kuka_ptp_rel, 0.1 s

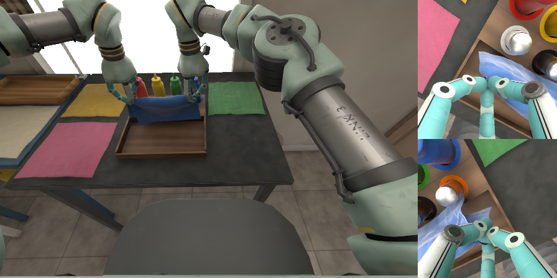R joints 104 -10 -108 38 -106 113 -23, 603 40 147, -1 -9 -100, -85 -53 5, 9, tips 0 -1 146, -14 1 140, -20 13 145. L joints 109 36 -108 80 -113 107 -18, 580 271 146, 3 9 -100, 90 -43 -1, 2, tips 0 10 145, 7 -5 144, -7 -5 144. Torso joints 279. Base. Head 0 50. Camera 104 2 509, 64 0 -77, 0 -100 0

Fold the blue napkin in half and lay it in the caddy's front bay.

R: PTP_REL {A1 -0.72, A2 1.55, A3 2.06, A4 3.99, A5 -2.14, A6 -0.14, A7 2.85}
R: GRIP(11.0)
L: PTP_REL {A1 -0.34, A2 0.70, A3 0.13, A4 1.66, A5 -0.29, A6 -0.44, A7 1.25}
L: GRIP(0.1)
